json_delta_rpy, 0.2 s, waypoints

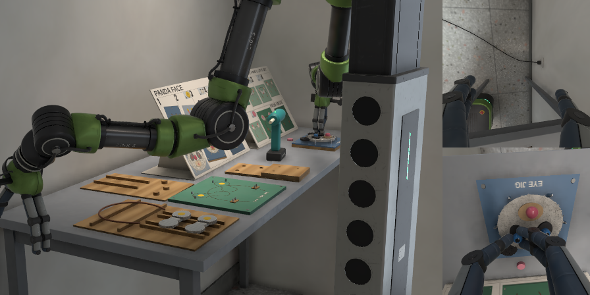R 368 -715 54, 4 4 -100, -15 99 4, 5, tips 0 -12 145, 12 9 147, -12 11 146. L 391 646 67, 12 12 -99, 99 -1 12, 126, tips 0 75 145, 12 -74 147, -12 -74 147. Base. Camera -563 1332 495, 55 -81 -23, -83 -56 0

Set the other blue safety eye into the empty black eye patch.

{"right": {"thumb": {"thumb_x": 0.0, "thumb_y": -1.0, "thumb_z": 0.0}, "index": {"index_x": 0.0, "index_y": 1.0, "index_z": 0.0}, "middle": {"middle_x": 0.0, "middle_y": 1.0, "middle_z": 0.0}}, "left": {"position": {"x": 0.1, "y": 0.1, "z": -0.1}, "rotation": {"roll": 0.0, "pitch": -0.1, "yaw": 0.0}}, "base": {"forward": -0.1, "left": -0.2, "turn_left": 0.0}}
